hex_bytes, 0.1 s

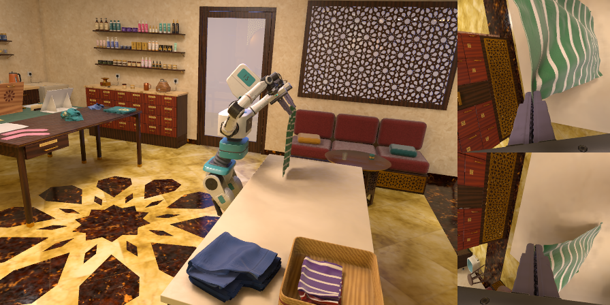R 419 381 2133, 66 75 1, -75 65 14, 2. L 489 380 2384, 56 75 -35, -71 65 27, 2. Base. Camera 857, 1 30 95, 100 -5 0

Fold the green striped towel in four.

81E7F38A17F980C7F6FFF7E17F289C800800800F93800800800
